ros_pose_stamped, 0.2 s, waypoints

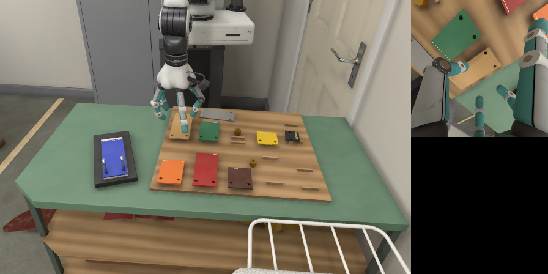R 528 -92 75, 0 0 -100, -18 -98 0, 74, tips 0 -45 147, 112 -36 130, 27 37 146, -26 36 147, -113 -37 129. Base. Camera 1319 -119 540, -81 12 -57, 12 99 3
pose: {position: {x: 0.5281, y: -0.0921, z: 0.0754}, orientation: {x: -0.996, y: 0.092, z: 0.001, w: 0.001}}
gripper: {position: 0.0739}
thumb: {thumb_x: 0.0000, thumb_y: -0.0451, thumb_z: 0.1466}
index: {index_x: 0.1117, index_y: -0.0362, index_z: 0.1303}
middle: {middle_x: 0.0265, middle_y: 0.0366, middle_z: 0.1463}
ring: {ring_x: -0.0262, ring_y: 0.0360, ring_z: 0.1467}
little: {little_x: -0.1129, little_y: -0.0365, little_z: 0.1288}
base: {forward: 0.0000, left: 0.0000, turn_left: 0.000}

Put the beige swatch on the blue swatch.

pose: {position: {x: 0.5273, y: -0.0879, z: 0.0535}, orientation: {x: -0.996, y: 0.092, z: 0.002, w: 0.001}}
gripper: {position: 0.0741}
thumb: {thumb_x: 0.0000, thumb_y: -0.0446, thumb_z: 0.1469}
index: {index_x: 0.1138, index_y: -0.0369, index_z: 0.1281}
middle: {middle_x: 0.0266, middle_y: 0.0366, middle_z: 0.1463}
ring: {ring_x: -0.0263, ring_y: 0.0358, ring_z: 0.1466}
